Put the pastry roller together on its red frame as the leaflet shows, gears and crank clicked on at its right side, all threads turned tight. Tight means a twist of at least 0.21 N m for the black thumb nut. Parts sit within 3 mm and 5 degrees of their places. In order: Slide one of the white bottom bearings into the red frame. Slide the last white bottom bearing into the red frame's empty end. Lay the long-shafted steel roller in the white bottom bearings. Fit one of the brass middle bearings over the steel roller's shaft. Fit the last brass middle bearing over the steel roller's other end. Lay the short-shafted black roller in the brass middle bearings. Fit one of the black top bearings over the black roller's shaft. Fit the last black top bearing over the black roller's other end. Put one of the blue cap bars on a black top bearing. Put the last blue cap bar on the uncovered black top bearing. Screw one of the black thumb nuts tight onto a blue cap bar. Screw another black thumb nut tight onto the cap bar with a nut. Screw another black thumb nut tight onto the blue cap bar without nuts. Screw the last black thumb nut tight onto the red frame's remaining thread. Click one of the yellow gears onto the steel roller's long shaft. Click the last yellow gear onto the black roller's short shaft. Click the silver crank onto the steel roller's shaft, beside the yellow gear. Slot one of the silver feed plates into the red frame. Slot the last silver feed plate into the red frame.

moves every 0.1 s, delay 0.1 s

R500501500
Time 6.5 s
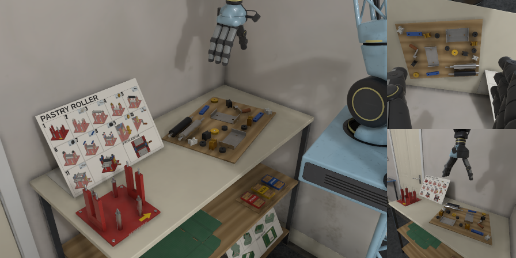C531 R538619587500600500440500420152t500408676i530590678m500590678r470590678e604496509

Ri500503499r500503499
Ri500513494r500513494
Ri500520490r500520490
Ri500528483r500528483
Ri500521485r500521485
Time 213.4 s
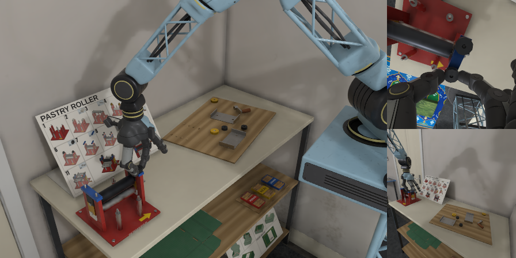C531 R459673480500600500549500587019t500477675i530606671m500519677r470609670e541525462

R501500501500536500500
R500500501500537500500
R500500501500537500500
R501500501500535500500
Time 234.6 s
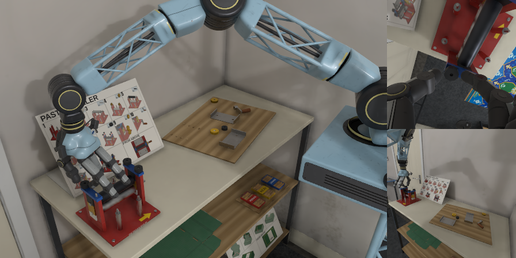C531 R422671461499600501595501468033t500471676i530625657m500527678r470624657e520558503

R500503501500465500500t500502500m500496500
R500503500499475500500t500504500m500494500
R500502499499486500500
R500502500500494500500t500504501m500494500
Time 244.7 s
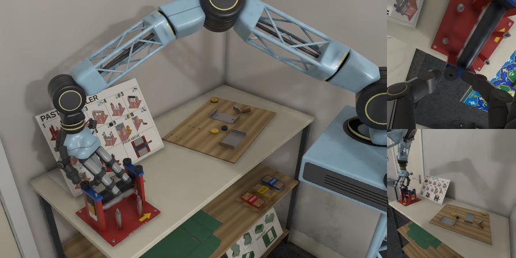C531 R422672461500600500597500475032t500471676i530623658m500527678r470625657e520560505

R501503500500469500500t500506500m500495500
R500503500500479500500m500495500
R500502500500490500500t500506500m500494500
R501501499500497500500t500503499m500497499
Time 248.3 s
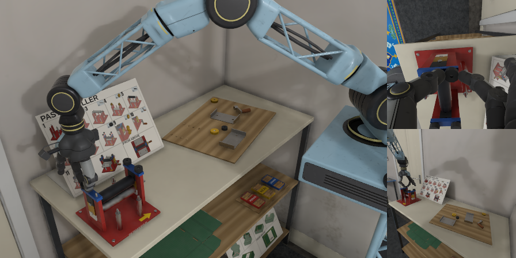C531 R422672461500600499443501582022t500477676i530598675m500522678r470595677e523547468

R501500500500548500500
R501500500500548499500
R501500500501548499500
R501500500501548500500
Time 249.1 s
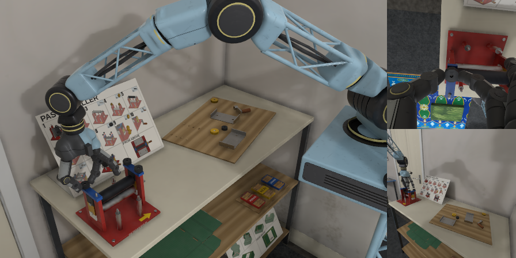C531 R422672461499600500571501570022t500477676i530598675m500521678r470595677e524549452

R501500500501544500500
R500500500500540500500t500513495i500499500m500481492
R500500501500530500500t500504499m500494498
R500500501500519500500t500499500i500501500m500501500
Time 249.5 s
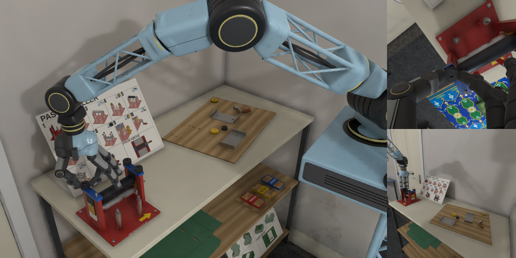C531 R422672461499600500599501514020t500477676i530598675m500521678r470595677e524551445

R500500501500509500500t500499500i500501500m500501500
Rt500499500m500501500
Rt500498500m500501500
Rt500496500m500503500
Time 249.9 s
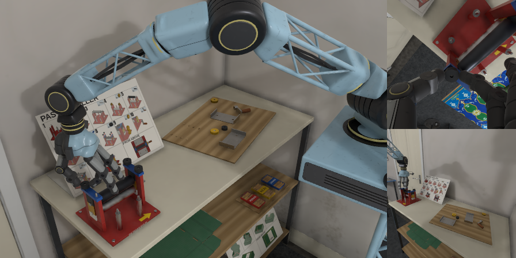C531 R422672461499600500600501496026t500475676i530599675m500524678r470595677e524552443

Rt500496500m500503500
R501500500500497500500i500506497r500507497
R501500499500490500500i500514491r500517491
R501499499500480500500t500499500i500519488r500521487
R500497500500469500500i500517488r500519487e501495507
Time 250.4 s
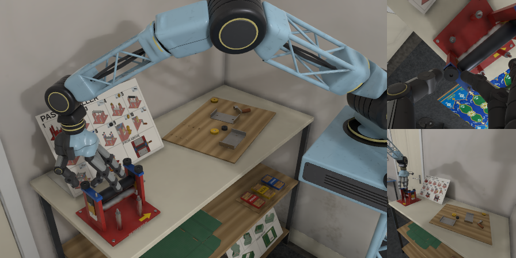C531 R422672461499600500600501506032t500471676i530607670m500526678r470606671e524551443

R500497500500461500500i500512490r500512490
R500499500500456500500i500507494r500509493
R501501500500454500500i500504496
R501502501500453500500i500503497r500503497
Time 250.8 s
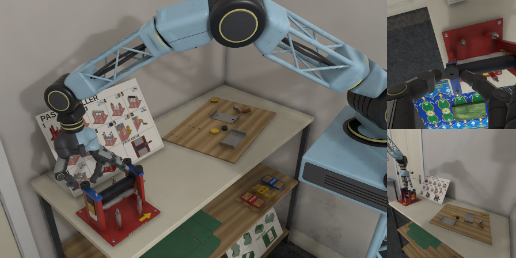C531 R422671461499600500580500560032t500471676i530620661m500526678r470623659e525549448

R501504500499453500500i500505496r500501499
R500505500499456500500
R500505501500461500500t500501500m500499500
R500504500500470500500t500505500i500503497m500496500
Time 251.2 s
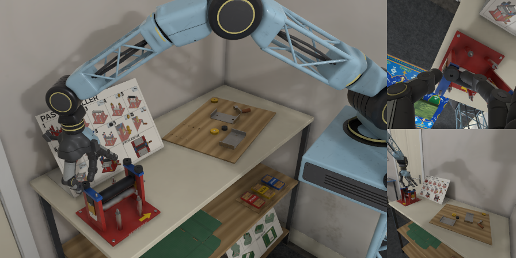C531 R422672461500600500527500596032t500471676i530622659m500526678r470622659e524548455

R500503500499480500500m500495500
R500502500499490500500t500505500m500495500
Rt500505500m500499500
Rt500502499m500497499
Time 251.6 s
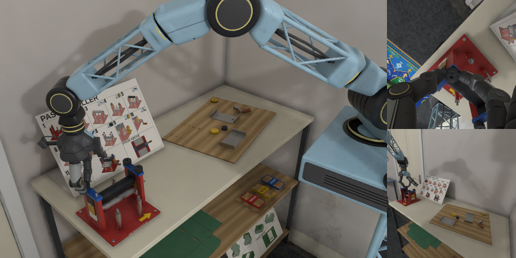C531 R422673461500600499501501600024t500475676i530621660m500523678r470623659e523548459

Rt500516494i500501499m500475490r500499500
Rt500528486i500498502m500456476r500496503
R501501500500505500500t500535481i500494505m500448467r500493506
R501500500500512500500i500493506r500494505
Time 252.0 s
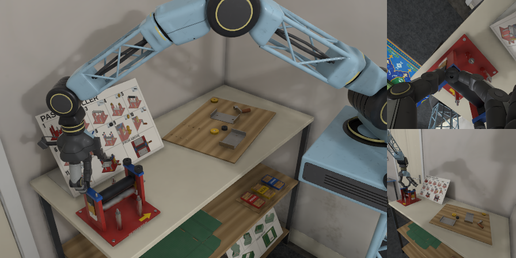C531 R422673461500600499502501600019t500478675i530619662m500521677r470616664e523548459

R500500500500522500500t500534482i500492506r500495503
R501500500500531500500i500494504r500496503
R501500500500536500500i500495504r500496503
R501500500500538500500i500495503r500494504
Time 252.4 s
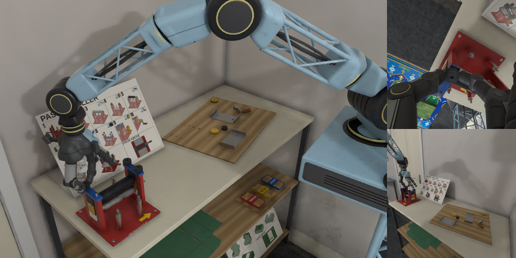C531 R422673461500600500537501593019t500479675i530610669m500520677r470611668e523549456

R501500500500539500500i500495503r500498501
R501500501500539500500
R501500500501539500500i500496502r500499500
R501500501501539500500i500496502r500496502
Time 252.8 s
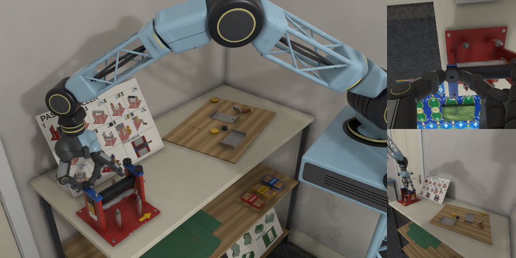C531 R422673461499600500581501559019t500478675i530605672m500520677r470607670e524550449

R501500500500538500500i500496502r500495503
R501500501500536500500i500496502r500494503
R501500501500529500500
R501501500500520500500i500497501
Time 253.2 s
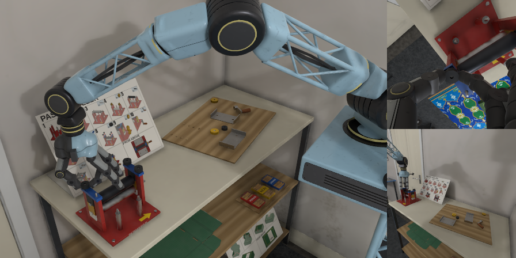C531 R421673461500600501599500511019t500478675i530600674m500521678r470601674e524552443

R502501499500512500500i500497501r500497501
R502501498499506501500i500497501m500448466r500497501
R502501497499503501500i500497501r500496501
hold
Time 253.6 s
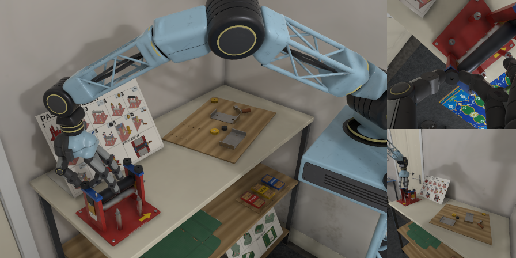C531 R421673462500600501600500498020t500478675i530596676m500521678r470597675e524554442

Rt500531485m500452471
R502500497t500515494i500501500m500476490r500501500
R502499497t500499500m500499500
R502493497m500501500
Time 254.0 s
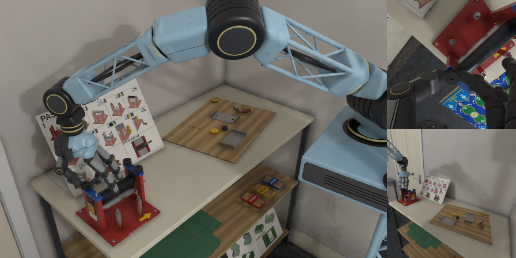C531 R421673462501600502600499498021t500477675i530596676m500521678r470595676e524554441

R502485498499500501500t500501500m500500499
R507477507499493501500t500502499m500500499
R514474518499483500500t500499500i500507496m500502500r500507497
R522478528499472500500t500494500i500516491m500506500r500516491
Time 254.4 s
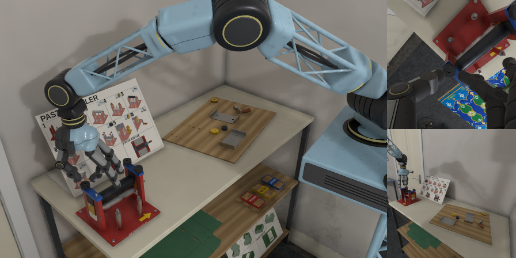C531 R424666463499600501600501504022t500477675i530596676m500522678r470596676e526549442

R528486533500465500500t500493500i500517490m500507500r500517490
R531494536500462500500t500494500i500516489m500505500r500516489
R531501537500461499500i500514490r500514489
R531506538500461499500i500510492r500511492
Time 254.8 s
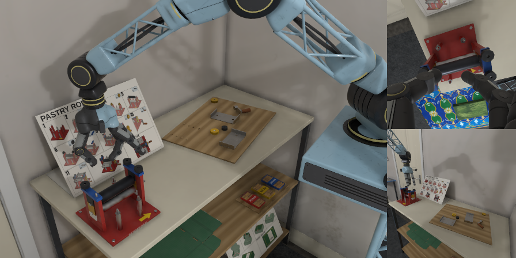C531 R435660477499600500585501552035t500470675i530615664m500528678r470615664e533536452

R531509537500460499500i500506495
R531508537499460500500i500503497
R532507539499460500500r500501499
R532507540500460500500
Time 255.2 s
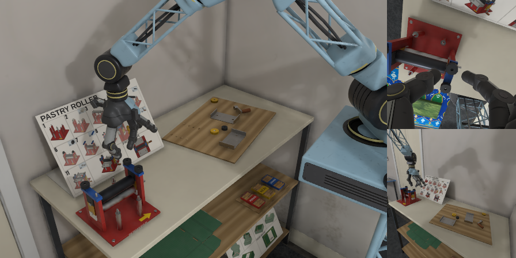C531 R448663492499600500542501591036t500469675i530624658m500528678r470624657e538527467

R532508538500459500500
R531508538500459499500
R532508539500460499500
R532508539500460500500
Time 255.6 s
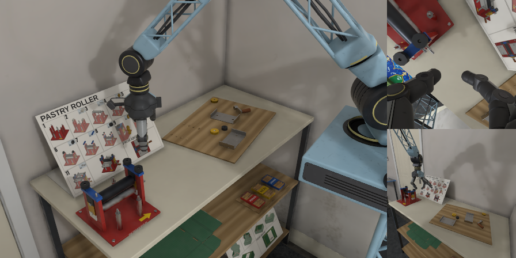C531 R462666509500600500484500599036t500469675i530624657m500529678r470625657e544522483

R532508538500460500500
R532508539500459500500
R531508539500459500500
R532508540500459499500
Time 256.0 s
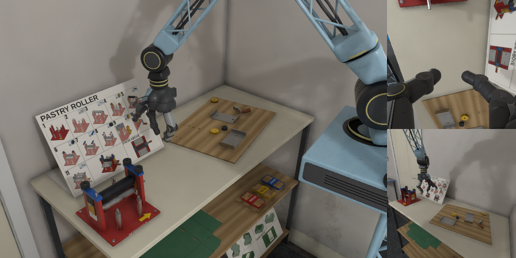C531 R476670525500600500431500572036t500469675i530624657m500529678r470625657e551518498

R533508540500458499500
R533508540500458500500
R534509540500458500500
R533508541500458500500
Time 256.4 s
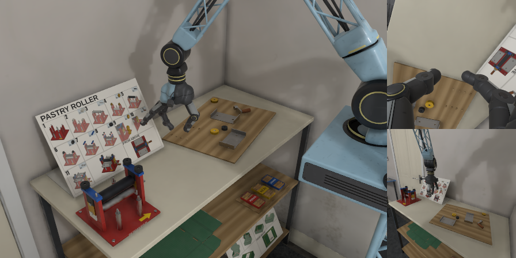C531 R490673542500600500402500519036t500469675i530624657m500529678r470625657e560517514

R533509541500458500500
R533509540500458500500
R533508539500459500500
R531508538500460500500
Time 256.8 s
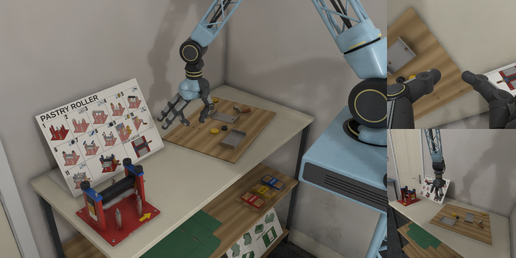C531 R504676558500600500409500459036t500469675i530624657m500529678r470625657e571518530

R531508538500460500500
R532510539500459500500
R533513540500458500500
R533517541500458500500
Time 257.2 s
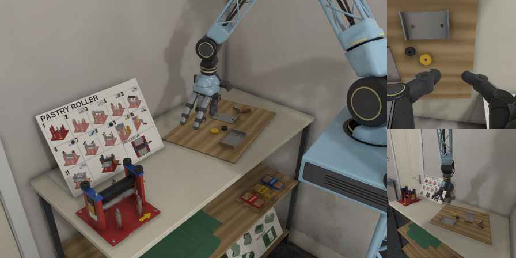C531 R518679574500600500448500414036t500469675i530624657m500529678r470625657e584521545

R532524540500458500500
R529528537500462500500
R524529531501468501500
R518524523501476501500
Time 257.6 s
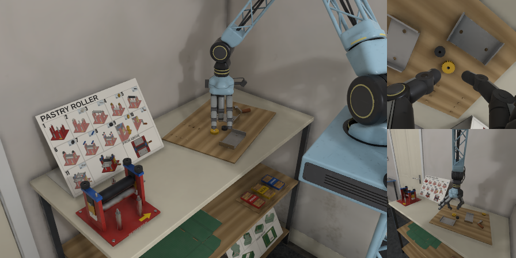C531 R531689591500600499504499400036t500469675i530624657m500529678r470625657e597530561

R512518515501485500500
R507511509500492500500
R502505503500497500500
hold
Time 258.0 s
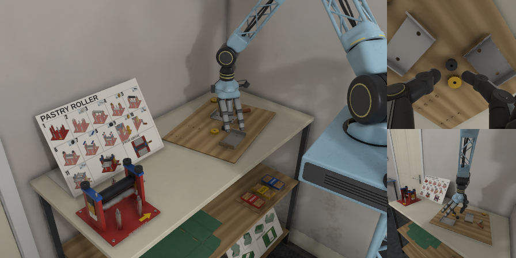C531 R536696596499600499524500403036t500469675i530624657m500529678r470625657e602537569

hold
R500501500
R501504500
R500511500e498505503
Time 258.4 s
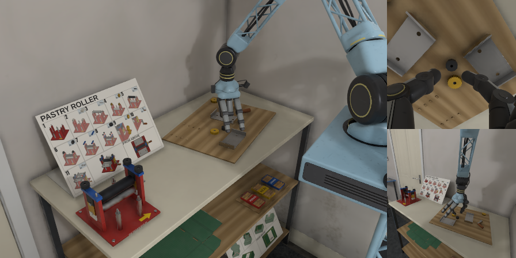C531 R536696596499600500524500403036t500469675i530624657m500529678r470625657e602537569

R499517499501499499500e494508505
R500519500e492509505
R500518500
R500516499
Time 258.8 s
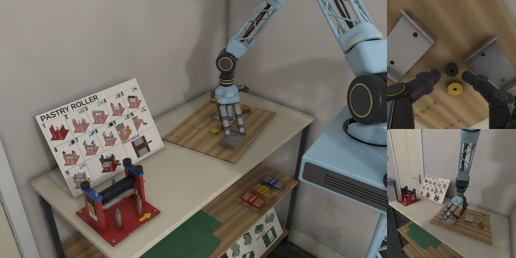C531 R536702596501600501525500403036t500469675i530624657m500529678r470625657e600540571

R500512499t500502500m500497500
R500507499t500504500m500496500
R500503500m500496500
R500502500t500504500m500496500
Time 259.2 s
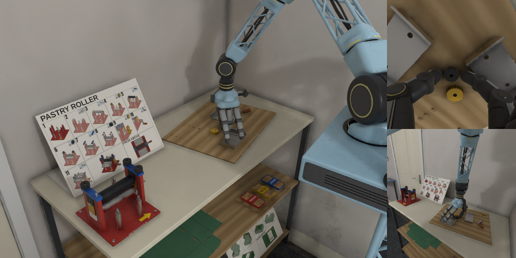C531 R535706596500600501525501403031t500471675i530624657m500526678r470625657e597543572

R500502500t500504500m500496500
R500502500m500496500
R500502500t500504500m500496500
Rt500505499i500498502m500490497r500498502
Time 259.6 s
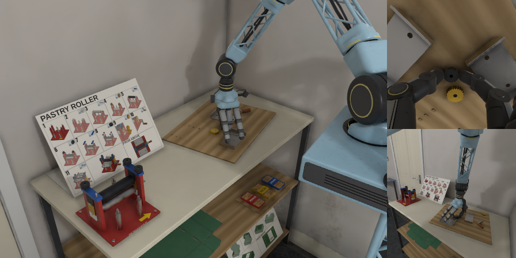C531 R535706596500600501525501403025t500475675i530624657m500522678r470625657e597543573

R500501500t500513495i500495505m500478491r500493506
Rt500521491i500493506m500467484r500493506
R500497500i500492506m500469485r500492506
R500488499t500521492i500492506m500468485r500492506
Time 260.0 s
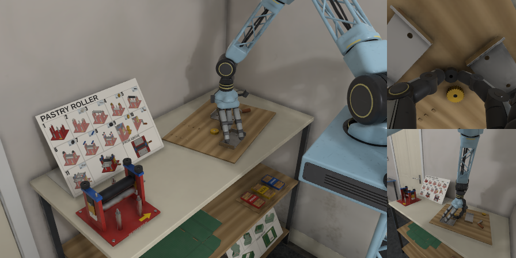C531 R535706596500600501525501403020t500477675i530619662m500520677r470619662e597544573

R500480499i500492506r500492506
R501480500i500492505r500492505
R500485501i500492505r500492505
Ri500492505r500492505
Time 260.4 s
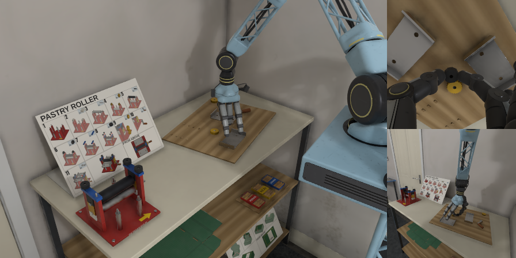C531 R536699596500600501525501403020t500477675i530609669m500520677r470609669e600539570

R500499500i500492505r500492505
Ri500492504r500492504
hold
R497500496500499500500
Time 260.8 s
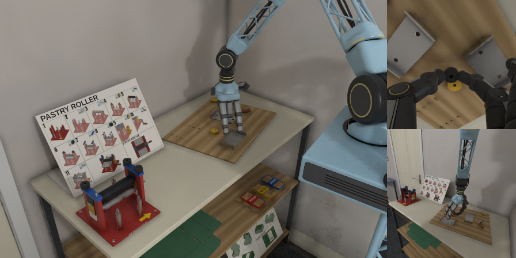C531 R535698596500600501525501403020t500477675i530599674m500520677r470599675e601538570

R492498489500497500500i500496502r500496501
R485494478500494500500
R477490466500490500500
R470488456500486499500
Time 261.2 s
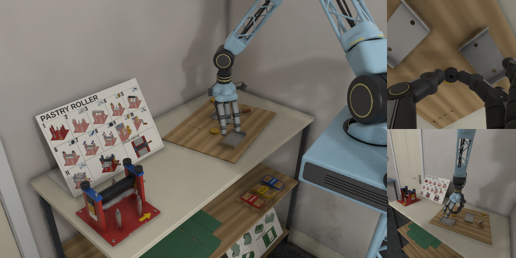C531 R531696590500600501531501405020t500477675i530595676m500520677r470594676e599537568

R465487450500484499500
R463486448500484500500
R463485446499484500500
R464485447499484499500
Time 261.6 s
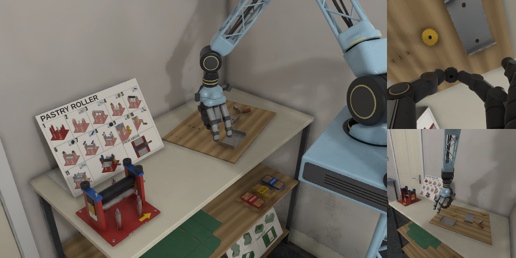C531 R516690569501600501551501414019t500477675i530594677m500520677r470594676e590532561

R463485447500484499500
R462485447500483500500
R463485446500483500500
R463485447499484500500e478501486
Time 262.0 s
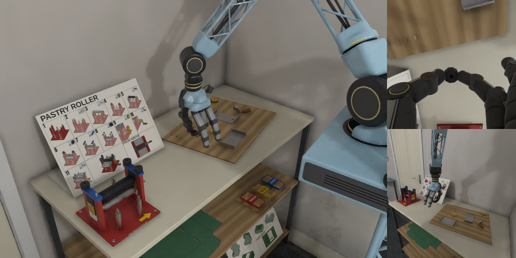C531 R500683547501600501571500429019t500477675i530594677m500520677r470594676e579530553

R463485447499484500500e478503487
R463486447500484500500e476504485
R463485447500484500500
R463485446500483500500
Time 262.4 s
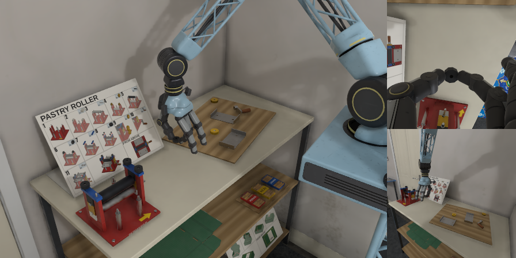C531 R484676525502600502585500448019t500477675i530594677m500520677r470594676e569531547

R463485447500483500500
R463486447500484500500
R463486447500484500500
R463486447500484500500
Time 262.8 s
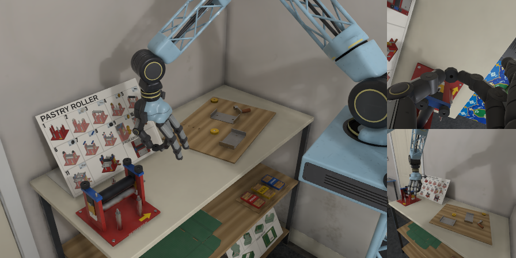C531 R468669502502600502595499470019t500477675i530594677m500520677r470594676e556535538

R463485447500484500500
R464485447500484500500
R463485446500484500500e471516475
R463488446500483501500e469520473
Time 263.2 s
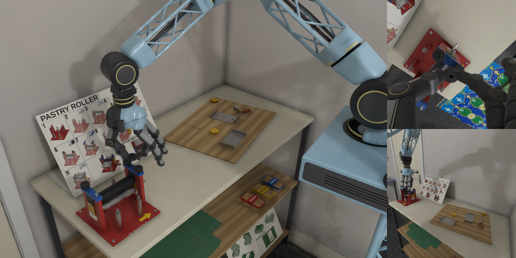C531 R452663480502600503600498494019t500477675i530594677m500520677r470594676e543541528

R463494447500483501500
R465502450500484501500
R469512456500487501500
R478519468500490502500
